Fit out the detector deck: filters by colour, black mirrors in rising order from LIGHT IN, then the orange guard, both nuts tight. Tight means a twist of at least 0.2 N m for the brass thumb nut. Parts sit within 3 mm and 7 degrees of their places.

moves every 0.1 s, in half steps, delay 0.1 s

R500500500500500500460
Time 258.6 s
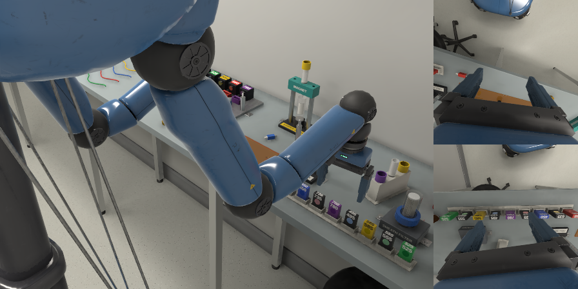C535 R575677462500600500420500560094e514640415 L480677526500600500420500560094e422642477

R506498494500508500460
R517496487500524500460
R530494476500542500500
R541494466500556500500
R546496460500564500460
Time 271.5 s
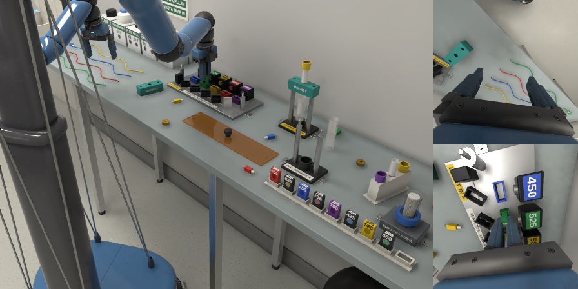C535 R487696655500600500572500570024e460632580 L388672654507599513403504524094e350644580

hold
hold
R500488500
R498468499
R506456481500500500508
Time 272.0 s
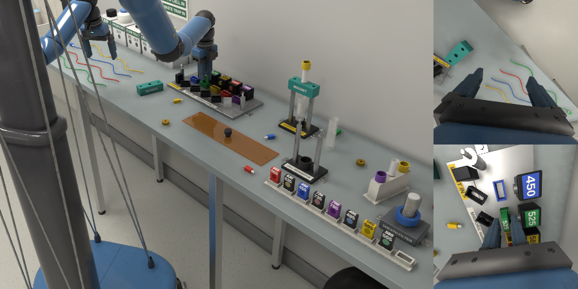C535 R487694655500600500572500570024e460632580 L388672654507599513403504524094e350644580

R521456447
R534470420
R539488407
R541500401
R541502401
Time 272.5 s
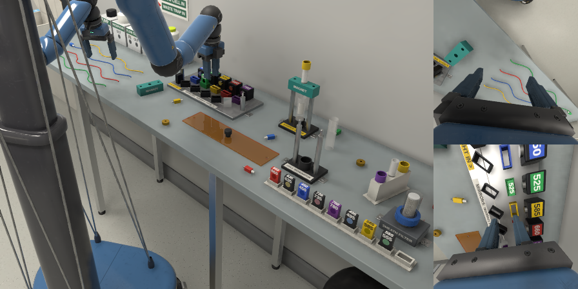C535 R496686634500600501572500570032e460640564 L388672654507599513403504524094e350644580

R540502403
R541498404
R541496401
R541496401
R541498401
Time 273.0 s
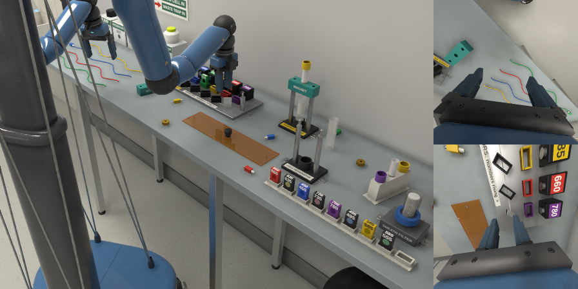C535 R507685607500600501572500570032e457645548 L388672654507599513403504524094e350644580

R541498404
R540498403
R540498403
R541498404
R542500402
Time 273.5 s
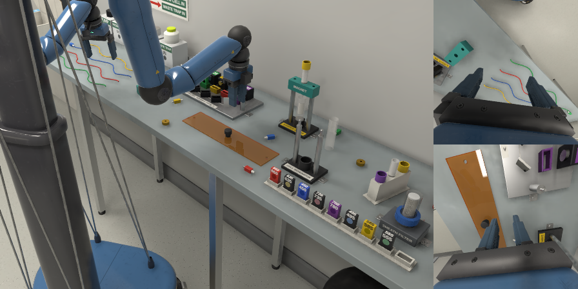C535 R518685581500600501572500570032e454647538 L388672654507599513403504524094e350644580

R541500404
R541500404
R541500401
R541500401
R542500402
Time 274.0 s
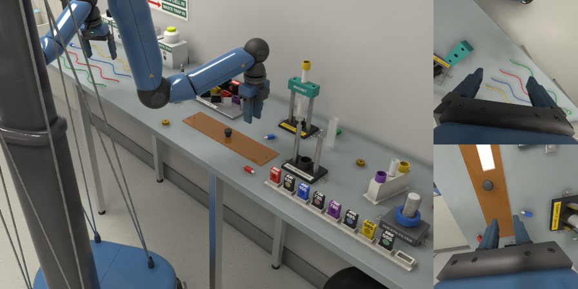C535 R530685553500600501572500570032e455647534 L388672654507599513403504524094e350644580

R543502405
R542502407
R540502410
R537502415
R533502418
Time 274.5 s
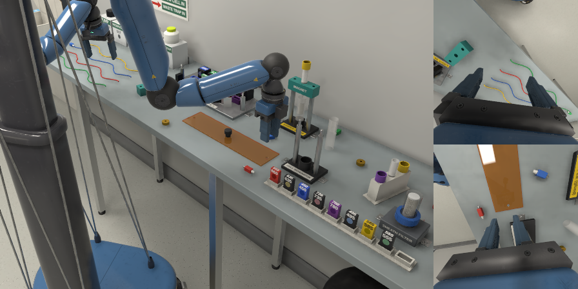C535 R540685531500600501572500570032e461646531 L388672654507599513403504524094e350644580

R535502414
R538502409
R540500406
R541496404
R541498404
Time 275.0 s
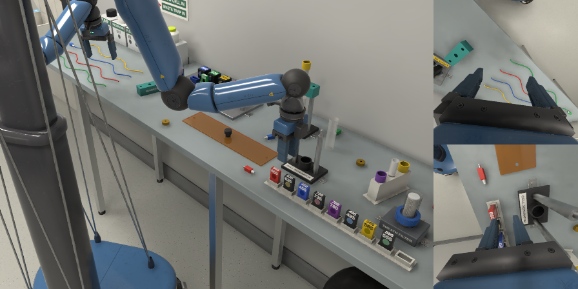C535 R550686506500600501572500570032e472643524 L388672654507599513403504524094e350644580

R540502406
R532510424
R519522451
R509522475
R504510493
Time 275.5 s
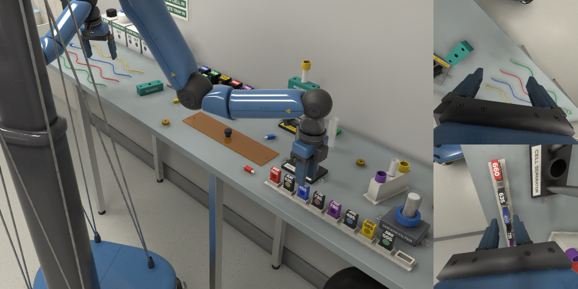C535 R559690485500600501572500570032e485636514 L388672654507599513403504524094e350644580

hold
R499500502
hold
hold
R498514503
R499530506
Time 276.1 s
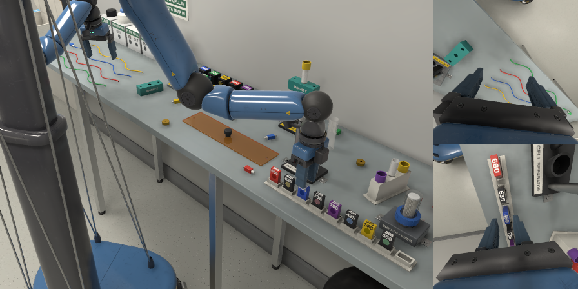C535 R559690485500600500572500570032e484636514 L388672654507599513403504524094e350644580

R499536506
R499530502
R500518500
hold
hold
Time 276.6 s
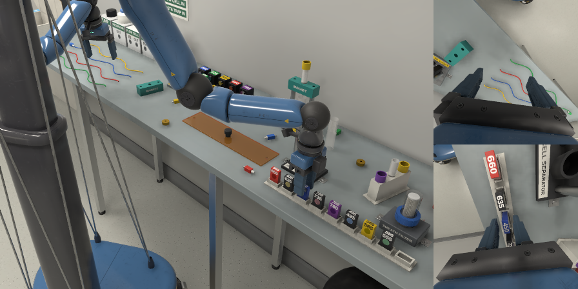C535 R559698486500600500572500570032e484637515 L388672654507599513403504524094e350644580

R500498500498500499468
hold
hold
hold
hold
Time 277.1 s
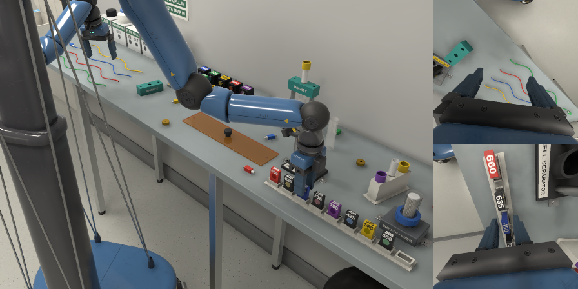C535 R559698486500600499572500570029e484637515 L388672654507599513403504524094e350644580

hold
hold
hold
R500496500
R499478502
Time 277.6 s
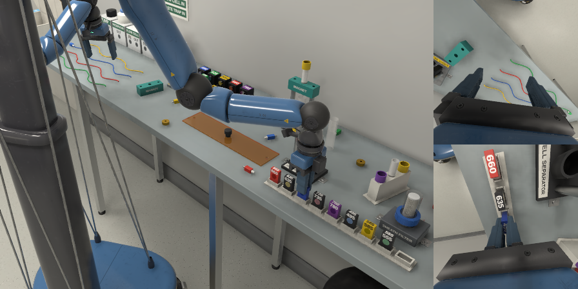C535 R559697486500600499572500570011e484637515 L388672654507599513403504524094e350644580

R498460508
R492450537
R485450570501500498500
R479462589502500497500
R475476599
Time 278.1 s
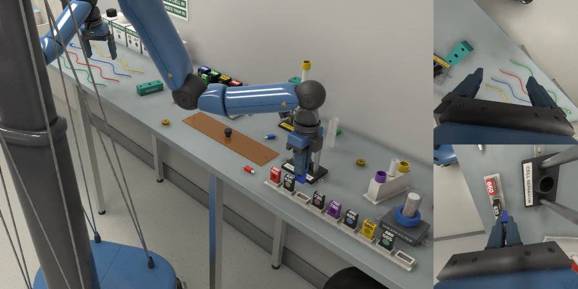C535 R556686500502600500572499570011e478640521 L388672654507599513403504524094e350644580

R470486600501502498500
R465490597
R459492596503500499500
R455494594
R452498592
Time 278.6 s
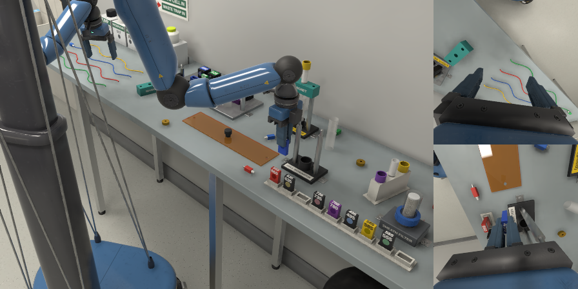C535 R547683524504600500572497569011e469644528 L388672654507599513403504524094e350644580

R452498592
R452498592
R452500592
R453502593
R453504593
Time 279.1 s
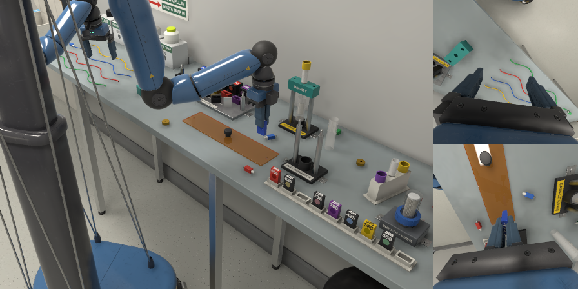C535 R532682553503600500572497569011e455647534 L388672654507599513403504524094e350644580

R453502593
R453502593
R453502593
R453502593
R453500593
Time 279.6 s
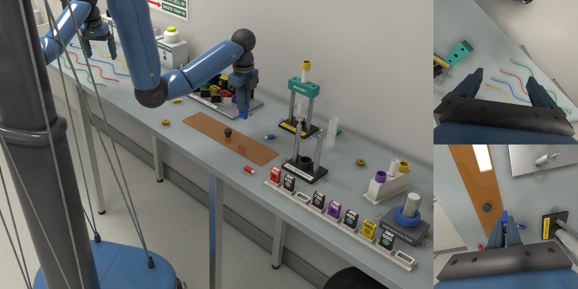C535 R519683576503600500572497569011e452647536 L388672654507599513403504524094e350644580

R453500593502500501500
R453500593
R455500594
R454498596501500503500
R452500595
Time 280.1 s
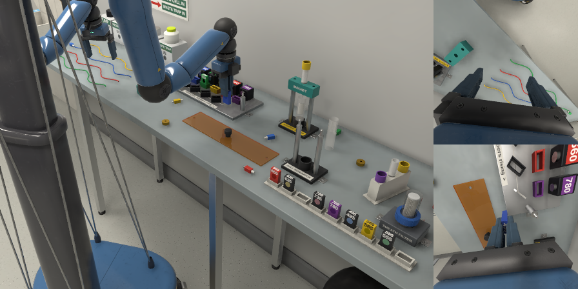C535 R506683601503600500572498569011e453647542 L388672654507599513403504524094e350644580

R454500596
R454498596
R455498594501500503500
R455498594
R457500595
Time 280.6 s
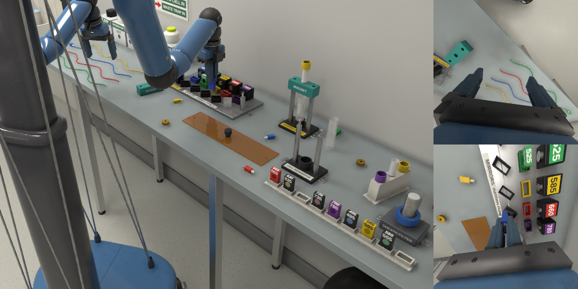C535 R491683630501600500572499569011e457642560 L388672654507599513403504524094e350644580

R457500595
R460500594
R461502595501500503500
R464510595
R468516588
